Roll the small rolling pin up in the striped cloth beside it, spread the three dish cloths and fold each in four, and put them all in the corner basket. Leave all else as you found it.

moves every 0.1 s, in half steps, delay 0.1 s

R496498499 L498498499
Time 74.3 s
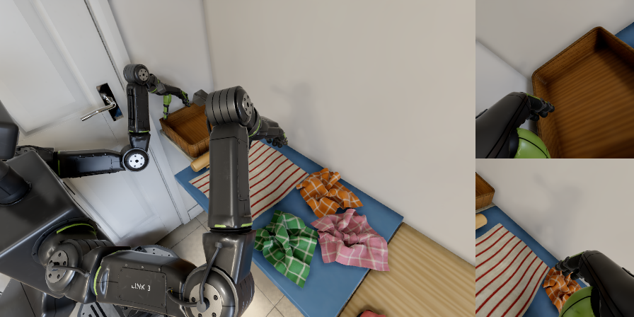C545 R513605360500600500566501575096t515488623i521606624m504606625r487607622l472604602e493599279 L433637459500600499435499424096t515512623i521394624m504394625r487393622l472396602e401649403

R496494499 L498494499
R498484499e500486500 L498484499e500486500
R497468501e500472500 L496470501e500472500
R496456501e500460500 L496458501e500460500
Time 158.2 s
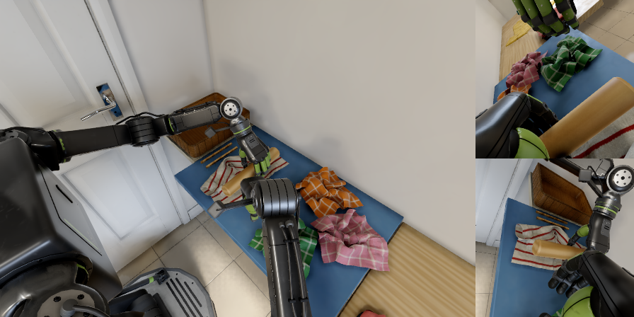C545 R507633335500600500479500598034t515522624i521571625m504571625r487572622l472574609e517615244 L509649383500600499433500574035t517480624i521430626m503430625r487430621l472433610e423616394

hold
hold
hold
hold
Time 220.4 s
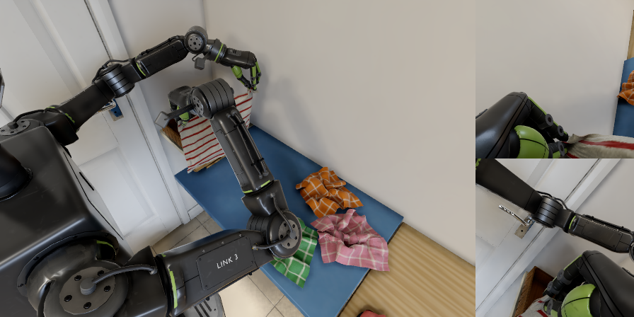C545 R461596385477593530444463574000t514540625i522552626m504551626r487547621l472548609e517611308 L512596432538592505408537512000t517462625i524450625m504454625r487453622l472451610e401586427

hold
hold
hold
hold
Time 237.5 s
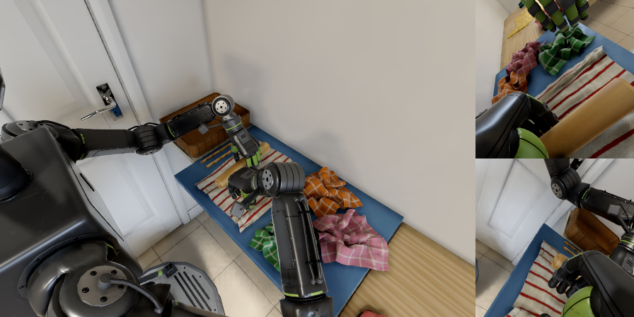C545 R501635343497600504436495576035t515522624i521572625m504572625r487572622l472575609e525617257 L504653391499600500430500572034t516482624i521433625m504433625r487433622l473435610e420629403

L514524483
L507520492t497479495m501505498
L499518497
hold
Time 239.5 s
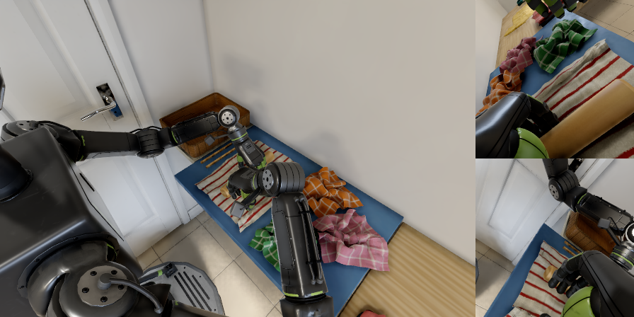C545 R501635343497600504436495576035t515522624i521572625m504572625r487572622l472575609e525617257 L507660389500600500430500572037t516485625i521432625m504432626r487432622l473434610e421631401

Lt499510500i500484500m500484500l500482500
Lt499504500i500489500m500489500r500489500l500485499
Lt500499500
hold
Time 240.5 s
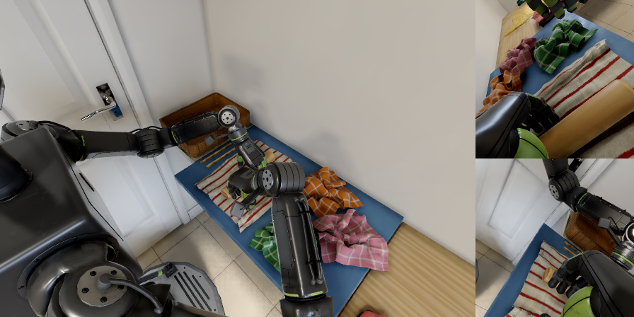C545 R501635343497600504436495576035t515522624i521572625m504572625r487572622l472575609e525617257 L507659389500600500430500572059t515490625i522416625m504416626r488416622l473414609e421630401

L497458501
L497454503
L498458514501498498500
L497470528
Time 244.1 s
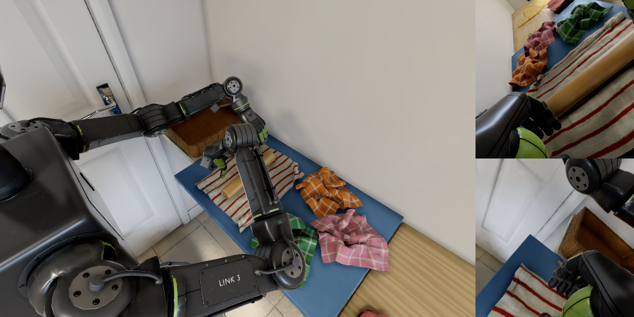C545 R480643379500600499431500572034t515522624i521572625m504572625r487572622l472574609e518621297 L509652421501600500430500571034t515478624i521429625m504429625r488428621l472426609e429611407

R476536534 L500516506
R480540531 L498518499
R488544519 L497518497
R494544504 L497518497
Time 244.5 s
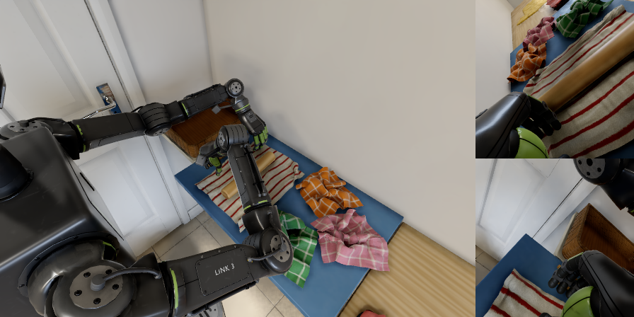C545 R475652388501600499430501571034t515522624i521572625m504572625r487572622l472574609e512625304 L510656423500600500430500572034t515478624i521429625m504429625r488428621l472426609e431610405

R499538497 L499514497
R501528498 L499508497
R499514497 L499502497
hold
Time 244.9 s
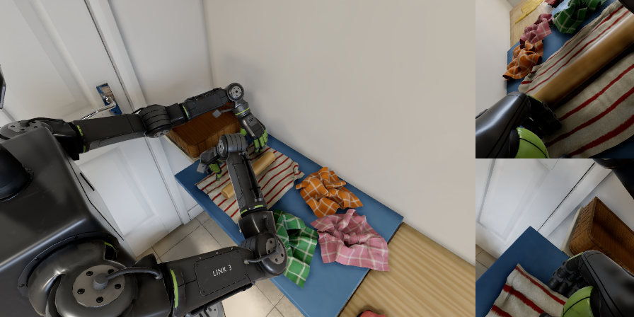C545 R475660388501600499430501572034t515522624i521572625m504572625r487572622l472574609e511628303 L510659423500600500430500572034t515478624i521429625m504429625r488428621l472426609e431611405

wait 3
R501498498
R503498499
L497496497
hold
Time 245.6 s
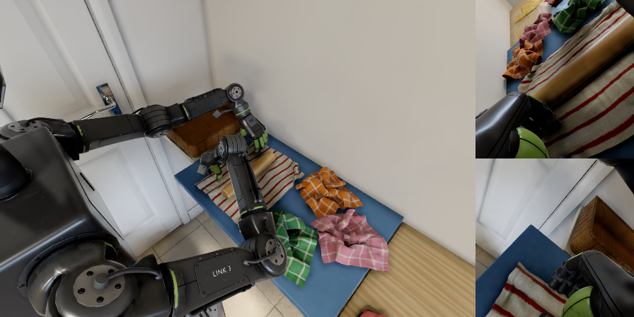C545 R475660388501600500430501572034t515522624i521572625m504572625r487572622l472574609e511628302 L510660423500600500430500572034t515478624i521429625m504429625r488428621l472426609e431611405

hold
R499498497
L499498497
R499504497 L499504497
R499512497 L499510497
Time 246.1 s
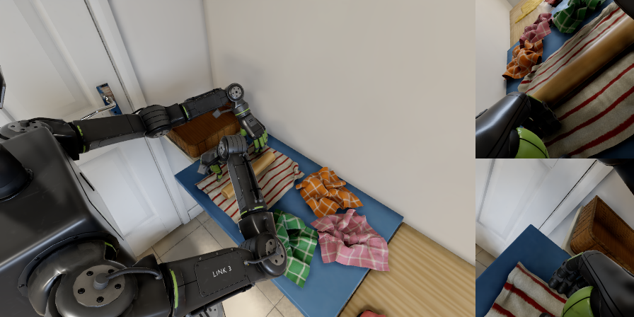C545 R475661388501600500430501572034t515522624i521572625m504572625r487572622l472574609e511628302 L510660423500600500430500572034t515478624i521429625m504429625r488428621l472426609e431611405

R499516497 L497514497
R501514498 L497512497
L499506497
R501506498
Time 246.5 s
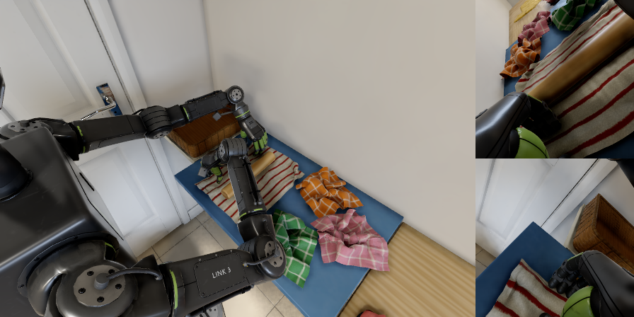C545 R475663388501600500430500571034t515522624i521571625m504572625r487572622l472574609e510629302 L510662423500600500430500572034t515478624i521429625m504429625r488428621l472426609e432611404

hold
Li500499500
Rt500504500i500496500m500496500r500495500l500494500 Lt500495500i500504500m500504500r500504500l500505500
R498506499
R497506501m500496500r500495500 L496504499m500505500r500504500l500505500
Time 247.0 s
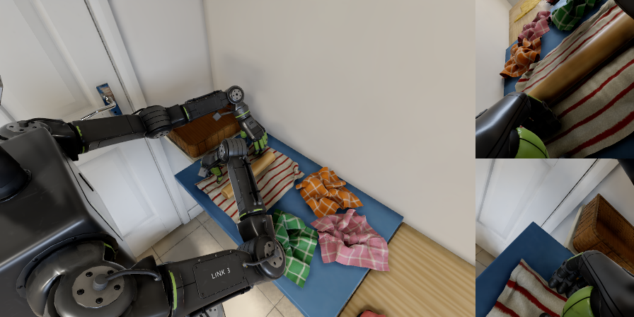C545 R475663388501600500430500572033t515523624i521571625m504571625r487571622l472573609e510629302 L510662423500600500430500572033t515477624i521430625m504430625r488429621l472427609e432611404

Rt500504500i500496500m500496500r500495500l500495500 L496504501t500496500i500504500m500505500r500504500l500505500
R497504501500500500500i500496500m500496500r500495500 L493504502t500496500i500504500m500505500r500504500l500505500
Rt500504500m500496500r500494500l500495500 Lt500496500i500504500m500505500r500504500l500505500
R496506501t500505500i500496500m500496500r500494500l500496500 L495504503t500495500i500504500m500505500r500504500l500505500
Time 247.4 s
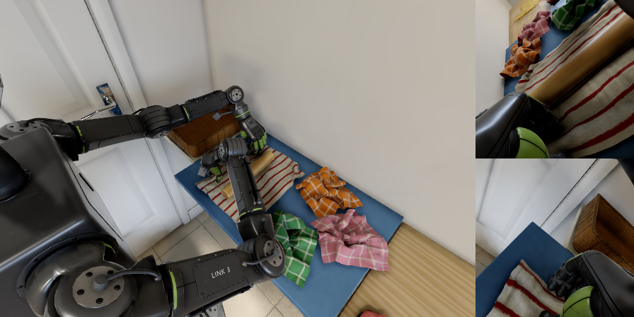C545 R475663388501600500430500572024t515526624i521565625m504565625r487563622l472565609e510629302 L509662423500600500430500572021t515472624i521435625m504436625r488435621l472435609e432611404

R496506501i500496500m500496500r500494500l500496500 L495504503i500504500m500505500r500504500l500505500
R495506503t500505500m500496500r500494500l500496500 L493504502t500496500i500504500m500505500r500504500l500505500
Rt500506500i500496500m500496500r500494500l500496500 Lt500495500i500504500m500505500r500504500l501505500
R496506501t500506500i500496501m500496501r500494500l500496500 L493504502t500495500i500504500m500505500r500504500l501505500
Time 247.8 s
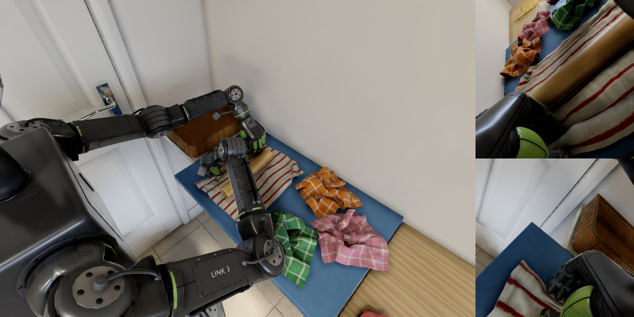C545 R475663389501600500430501572016t515529625i521561625m504560625r487555622l472560609e510629303 L509662424501600500430500572011t515467624i521440625m504442625r488440621l472441609e431611405

R496506501t500506499i500496500m500496500r500494500l500496500 Lt500495500i500504500m500505500r500504500l500505500
R495506503t501507500i500495500m500495500r500494500l501495500 L495504503t500495500i500505500m500505500r500504500l500505500
R496506501t501506500i500494500m500495500l501495500 L495504503t500495500i500505500m500505500r500504500l500505500
R496506501t501506500m500495500l500495500 L493504502t500495500i500505500m500505500r500504500l500505500
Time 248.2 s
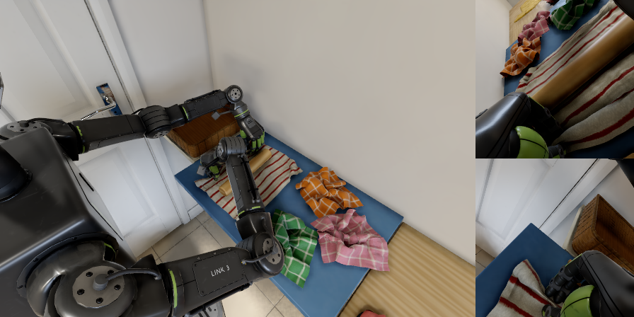C545 R474663389501600500430500572005t514535625i521556625m504555625r487548622l472554609e510629304 L509662424501600500430500572001t515462625i521445625m504447626r488445621l472447609e431611405

R496506499t500503500i500494500m500495500l500496500 Lt500493500i500505500m500506500r500504500
Ri500493499m500494500l500497500 Li500506499m500501499r500504500
Rt501508498i500496499m500498499 Lt500492497i500504498m500503498r500505500
Rt502517495i499493497m500497498 Lt501483494i499509497m500506497
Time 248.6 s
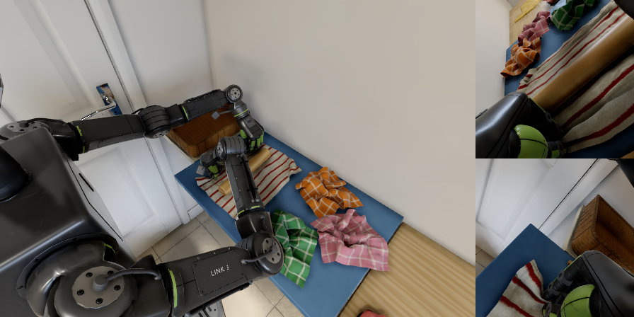C545 R474663389501600500430500572000t514535626i521550626m504549626r487547622l472549609e509629304 L508662424501600500430500572000t515461626i521447626m504449626r488450621l472452609e431611405

Rt503526491i499490496m501495497 Lt502476490i499513495m501509496
Rt503528489i499489495m501494497 Lt502473489i499514494m501509496
R498504499t503528489m501493497 L496504501
R496500499i497489495 L496500501
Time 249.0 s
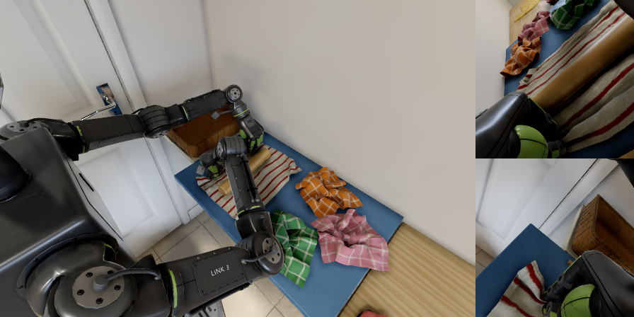C545 R474663389501600500430501572000t514537625i523548625m504550626r487547622l472549609e509629304 L508662424501600500430500572000t516460626i523447626m504451626r488453621l472452609e431611405

R496494501 L494494500t501474489
R496488501 L493486502
R493482502 L493482502
R492480504 L493480502
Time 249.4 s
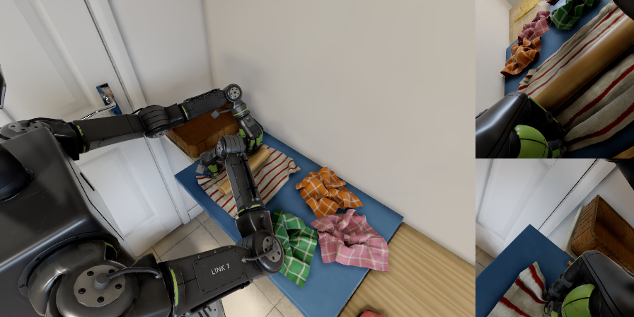C545 R473662390501600500430501572000t512539625i518551626m504550626r487547622l472549609e509628305 L508661425500600500430500572000t517460625i524447626m504451626r488453621l472452609e430611406

R492482506i501486495 L491484503
R489488509 L489488509
R486492510 L486492510
R486494512 L486492512
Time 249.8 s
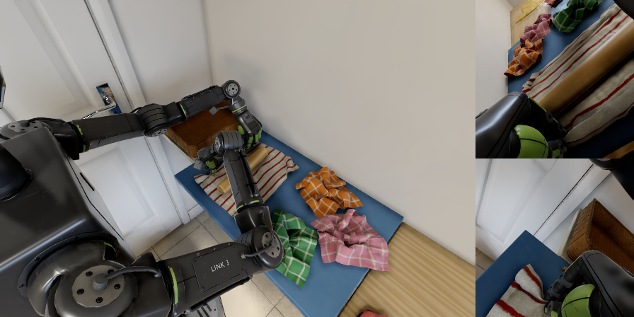C545 R472659391500600500430500572000t513538625i520550626m504550626r487547622l472549609e509627306 L506658427500600500430500572000t517460625i524447626m504451626r488453621l472452609e429611407

R488494511 L487492508
R489494507 L489492507
R495496503
R497496501 L496496499
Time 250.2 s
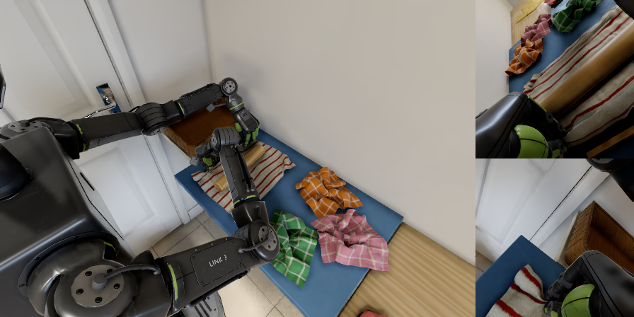C545 R469658394501600500430501572000t513538625i520550626m504550626r487547622l472549609e508627309 L504657429500600500430500572000t517460625i524447626m504451626r488453621l472452609e427611408

hold
hold
hold
R502492492 L499492496
R506486489 L502484492
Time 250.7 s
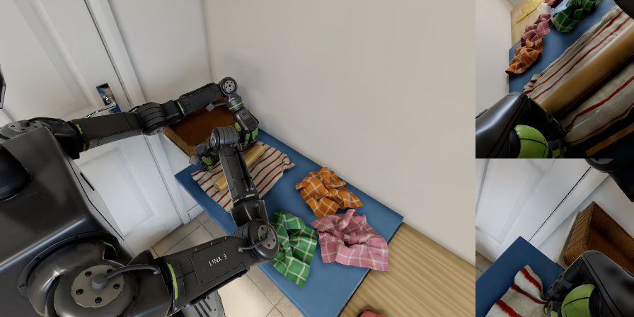C545 R469658394501600500430501572000t513538625i520550626m504550626r487547622l472549609e507626310 L504657429500600500430500571000t517460625i524447626m504451626r488453621l472452609e427611408

R511478485 L505474491
R512472481 L508470488
R514472481501500503500 L511472487502500501500
R514476481 L512478483506500502500
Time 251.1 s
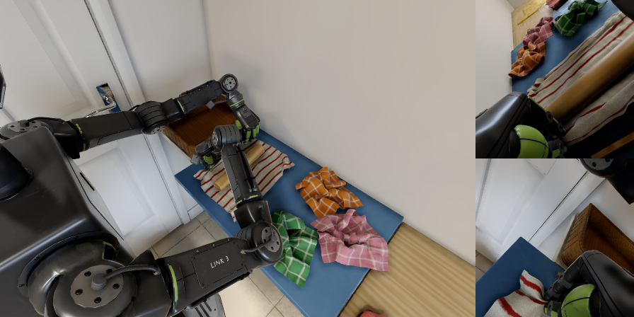C545 R471654392501600500430500572000t513538625i520550626m504550626r487547622l472549609e510625308 L505653428500600500430500572000t517460625i524447626m504451626r488453621l472452609e428610408

R515480480504500506500 L512482481510500501500
R516484478508500507500 L514484477512500502500
R516488476510500509500 L514486477512500502500
R517486478510500509500 L516486476512500502500
